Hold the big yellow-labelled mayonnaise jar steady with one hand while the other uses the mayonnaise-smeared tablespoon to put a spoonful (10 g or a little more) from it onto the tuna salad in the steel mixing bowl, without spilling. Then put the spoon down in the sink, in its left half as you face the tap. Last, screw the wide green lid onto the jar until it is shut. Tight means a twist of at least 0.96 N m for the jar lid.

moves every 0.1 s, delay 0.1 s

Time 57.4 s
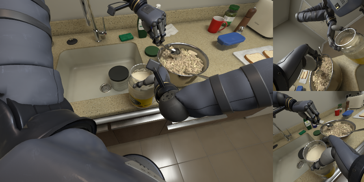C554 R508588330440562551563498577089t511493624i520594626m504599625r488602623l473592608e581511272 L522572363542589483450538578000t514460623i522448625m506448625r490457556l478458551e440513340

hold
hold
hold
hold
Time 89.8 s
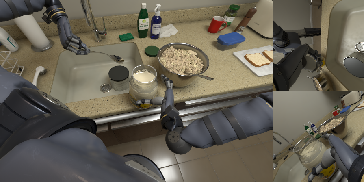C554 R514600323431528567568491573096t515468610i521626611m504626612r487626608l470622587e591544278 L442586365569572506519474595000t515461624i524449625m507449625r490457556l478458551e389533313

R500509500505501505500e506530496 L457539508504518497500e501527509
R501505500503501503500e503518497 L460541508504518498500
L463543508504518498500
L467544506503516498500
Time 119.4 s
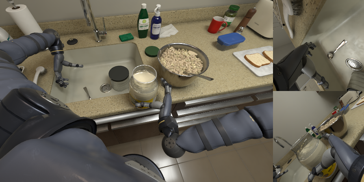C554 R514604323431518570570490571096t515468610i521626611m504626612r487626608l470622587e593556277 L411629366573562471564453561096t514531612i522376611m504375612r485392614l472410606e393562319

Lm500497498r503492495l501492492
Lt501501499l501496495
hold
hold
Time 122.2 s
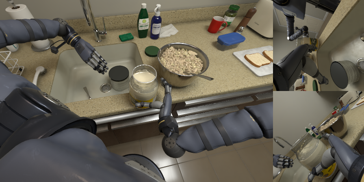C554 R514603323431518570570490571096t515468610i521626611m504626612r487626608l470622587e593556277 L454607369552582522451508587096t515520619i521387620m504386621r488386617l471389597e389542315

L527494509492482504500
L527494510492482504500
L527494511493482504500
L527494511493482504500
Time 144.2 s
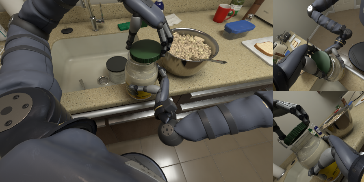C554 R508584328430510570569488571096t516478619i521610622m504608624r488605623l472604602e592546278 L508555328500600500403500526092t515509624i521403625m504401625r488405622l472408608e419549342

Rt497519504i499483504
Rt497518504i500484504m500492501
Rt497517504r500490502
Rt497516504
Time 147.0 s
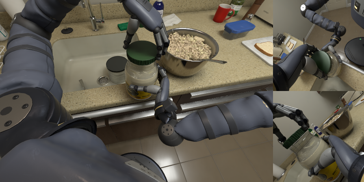C554 R508584328430510570569488571096t516478619i522609622m504608624r488605623l472604602e592546278 L506557328494600503406493535092t515509624i521403625m504402625r488405622l472408608e421549342

hold
hold
hold
hold
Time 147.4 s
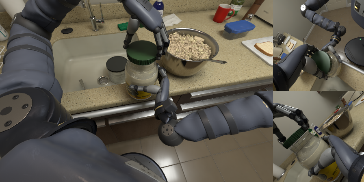C554 R508584328430510570569488571096t516478619i522609622m504608624r488605623l472604602e592546278 L506557328494600503406493535092t515509624i521403625m504402625r488405622l472408608e421549342

hold
hold
hold
hold
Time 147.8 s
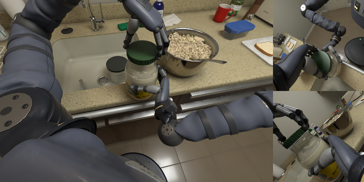C554 R508584328430510570569488571096t516478619i522609622m504608624r488605623l472604602e592546278 L506557328494600503406493535092t515509624i521403625m504402625r488405622l472408608e421549342

Lt500468503i498520501
hold
hold
hold
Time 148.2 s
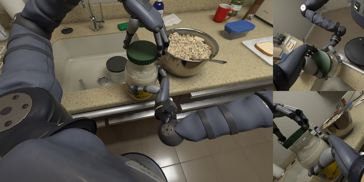C554 R508584328430510570569488571096t516478619i522609622m504608624r488605623l472604602e592546278 L506557328494600503406493535092t515509624i521403625m505402625r488405622l472408608e421549342

hold
L500501501
L500503501t500469503i497519501m501510500
L500505501
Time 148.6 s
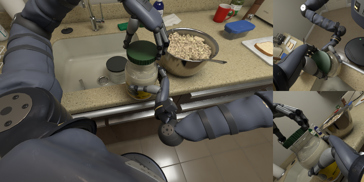C554 R508584328430510570569488571096t516478619i522609622m504608624r488605623l472604602e592546278 L506557328494600503406493535092t515509624i521403625m505402625r488405622l472408608e421549342

L500506501
L500506500
L500506500t500470504
L501505500
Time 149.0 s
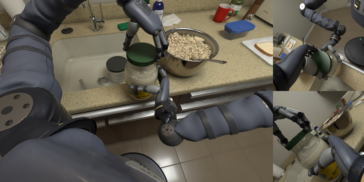C554 R508584328430510570569488571096t516478619i522609622m504608624r488605623l472604602e592546278 L505559328494600503406493535092t515509624i521403625m504402625r488405622l472408608e420550342

L501505501t500471504
L501506501t501469504
L500507501t500466503i498520501
R499500501500500500500 L499500502t500465503i498521501m501510500r501504500
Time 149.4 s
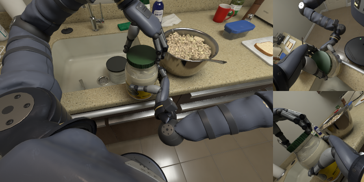C554 R508584328430510570569489571096t516478619i521610622m504608624r488605623l472604602e591546278 L506561328494600503406493535092t515510624i520403625m505402625r488405622l472408608e419550342

R499500502
Lt500466503
hold
L499501501
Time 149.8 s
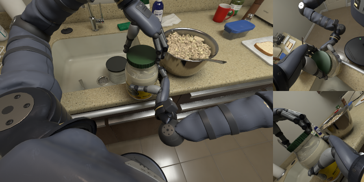C554 R508584328429510570569488571096t516479619i521610622m504608624r488605623l472604602e591546278 L505560328493600503407493535092t515509624i520403625m505402625r488405621l472408608e419550342

hold
Lt500468503
hold
hold
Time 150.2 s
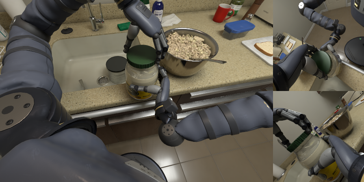C554 R508584328429510570569488571096t516479619i521610622m504608624r487605623l472604602e591546278 L505561328493600503406493535092t515509624i520403625m505402625r488405621l472408608e419550342

Lt499469503i498520501
hold
hold
hold
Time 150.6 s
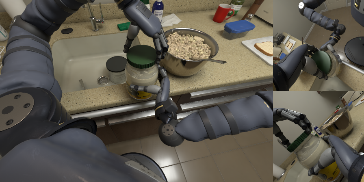C554 R508584328430510570569488571096t516479619i521610622m504608624r487605623l472604602e591546278 L505561328493600503406493535092t515509624i520403625m505402625r488405621l472408608e419550342

Lt499470503i498519501m500509500
hold
Lt499471504
hold
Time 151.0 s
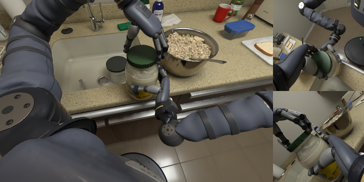C554 R508584328430510570569488571096t516479619i521610622m504608624r487605623l472604602e591546278 L505561328493600503406493535092t515509624i520403625m504402625r488405621l472408608e419550342

hold
Lt500470504
Lt500468503i499520501m501510500
hold
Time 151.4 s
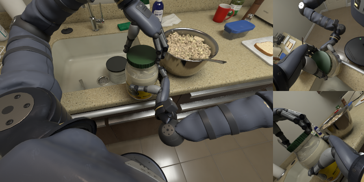C554 R508584328430510570569488571096t516479619i521610622m504608624r487605623l472604602e591546278 L505560328493600503406493535092t515510624i520403625m504402625r488405621l472408608e419550342

hold
hold
hold
Lt499470503
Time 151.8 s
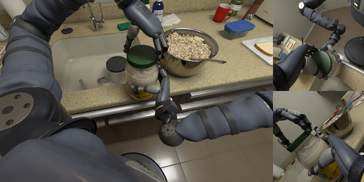C554 R508584328430510570569488571096t516479619i521610622m504608624r487605623l472604602e591546278 L505560328493600503406493535092t515509624i521403625m504402625r488405621l472408608e419550342

hold
hold
Lt500471504i498519502
Lm501509501
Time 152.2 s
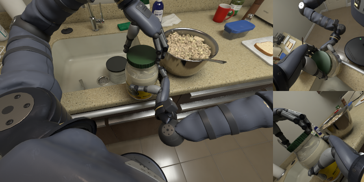C554 R508584328430510570569488571096t516479619i521610622m504608624r487605623l472604602e591546278 L505561328493600503406493535092t515509624i521403625m504402625r488405621l472408608e419550342

Lt500472504
Lt500468504i498521501m501510500
Lt500462503i498524501m500512500r501505500
Lt500459502i498525500m500513499
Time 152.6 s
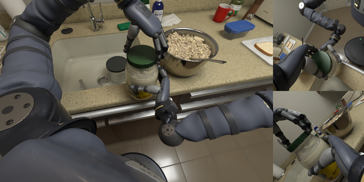C554 R508584328430510570569488571096t516479619i521610622m504608624r487605623l472604602e591546278 L505560328493600503406493535092t515509624i521403625m505402626r488405621l472408608e419550342

hold
Lm501512500r500506500
Lt500461503i498523501
Lt501463503i499522501m501511500
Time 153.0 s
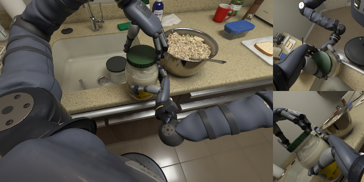C554 R508584328430510570569488571096t516479619i522610622m504609624r488605623l472604602e591546278 L505560328493600503406492535090t515509624i521404625m504403625r488406621l472408608e419550342

Lt501464503i499521501m501510500
hold
Ri499482505m501492501r501490502 Lt501465503
hold
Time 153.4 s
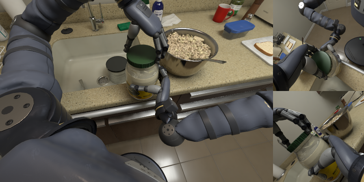C554 R509584328430510570569488571096t516479619i522610622m504609624r488606623l472604602e591545278 L506560328493600503406492535091t514509624i521404625m504403625r487406621l472408608e419550342

hold
hold
hold
hold
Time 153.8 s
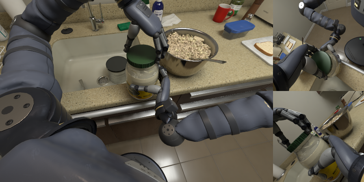C554 R509584328430510570569488571096t516479619i522610622m505609624r488606622l472604602e591546278 L506560328493600503406492535091t514509624i521404625m504403625r487406621l472408608e419550342

hold
hold
hold
Lt501466503i498520501r501505500
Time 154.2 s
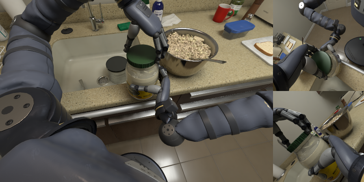C554 R509584328430510570569488571096t516479619i522610622m505609624r488606622l472604602e591546278 L506560328493600503406492535091t514509624i521404625m504403625r487406621l472408608e419550342

Rr500489502 L497503502500503499500
L497503502500510499500
Rt498515503m500492501 L497504502499517500500
L497504502499520500500
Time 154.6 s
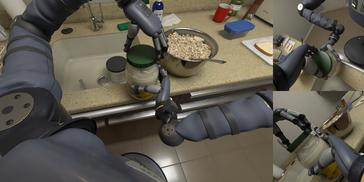C554 R509584328430510571569488571096t516479619i522610622m505609624r488606622l472604602e591546278 L505560328494600504409493540091t516509624i520404625m504403625r487406621l472408608e420551342

L496504502500520500500
Rt498516504i499481505m500490502 L496504501500520500500
Rt497517504i498480505r500488502 L496504501499521500500t499467503r502505501
Rt498518504 L496503502499521500500
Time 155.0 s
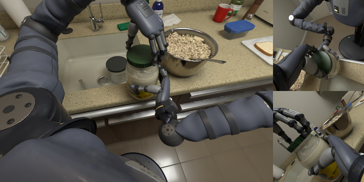C554 R509584328430510571570488571096t516480619i522611622m505609624r488606622l472604602e591546278 L505560328495600506424492564090t516509624i520404625m504403625r487406621l472408608e424552345

Rm500490501 L496503503499521500500
Rt497517504 L496504502499521500500r501504500
L497504502500521500500
L497504503500521500500
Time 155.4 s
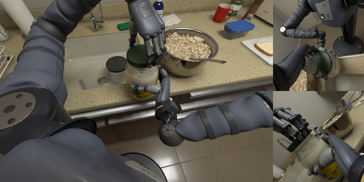C554 R509584328430510571570488571096t517479619i521610622m504609624r488606622l472604602e591546278 L504560329497600507446493584091t515509624i520404625m504403625r488406622l472408608e430553347

L497503503499521500500
R497502503 L497504503499520500500
L498504504499520500500
L498504504499521501500
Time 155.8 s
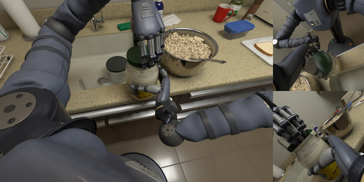C554 R509584328430510571570488571096t517479619i521610622m504609624r488605622l472604602e591546278 L504560329499600507473493596091t515509624i520404625m504403625r487406621l472408608e437554349

L498504504500521501500
L498503504500521500500
L497503504499521500500
Rt494517504i500481505m501491502r501490502 L498503504499520500500
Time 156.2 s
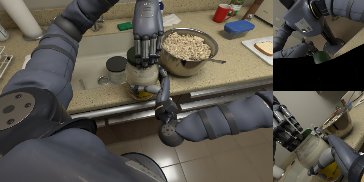C554 R508584328430510571570488571096t518479619i521610622m504608624r488605622l472604602e591546278 L504560329501600508503492600090t515509624i520404625m504403625r488406621l472408608e442552350

L499503504499520500500
L499504504499521500500
L499503504499521501500
L499503504499521501500
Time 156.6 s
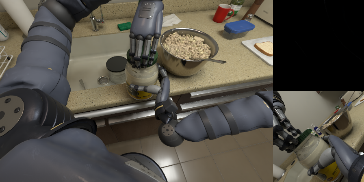C554 R508584328430510571570489571096t518479619i521610622m504608624r488605622l472604602e591546278 L503560330504600507532492594090t515509624i520404625m504403625r487406621l472408608e442540349

Rt493516504i500482505m501492501 L500503504499520500500
L500503504499520500500
Rm501493501r501491502 L500504504499521500500
Rt493515503i501483505 L500503504499521501500
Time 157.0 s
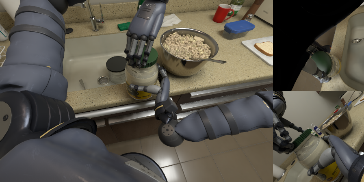C554 R508584328430510570570489571096t518478619i521610622m504608624r488605622l472604602e592546278 L503560330505600506558492581090t515509624i520404625m504403625r488406621l472408608e443527347

L501503504499520501500t498467503i499520501r502505500
Rt493514503m501494501r500492502 L501504504499520501500
Rt492514503 L501503504500521501500
L501503504500521501500
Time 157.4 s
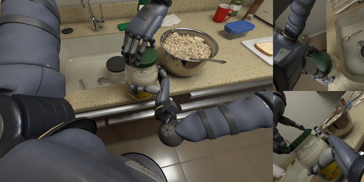C554 R508584328430510570570489571096t518479619i521610622m504608624r488605622l472604602e592546278 L504560331507600504579492560090t514509624i520404625m504403625r488406621l472408608e446516343

L501504503499521501500
L502503503499520501500
L502503503499520501500
Rt491515503m501493501r501492502 L502503503500521501500
